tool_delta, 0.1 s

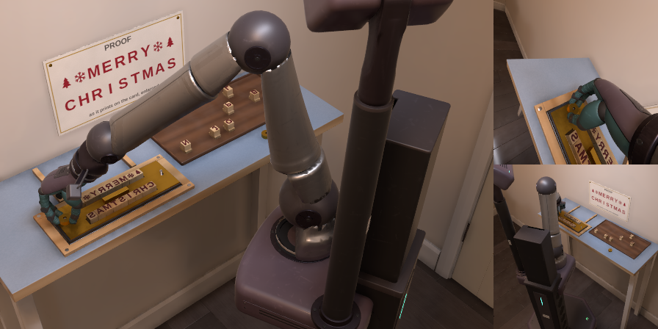R -352 979 940, 0 100 0, -97 0 23, 17, tips 15 31 124, 25 62 126, 6 63 125, -10 42 56, -22 41 51. Base. Camera 1013, 1 66 75, 100 -2 0

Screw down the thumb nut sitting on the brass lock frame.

R500500501500500536485t502517494i498490496m500492497r500501499l500501499 B500500500
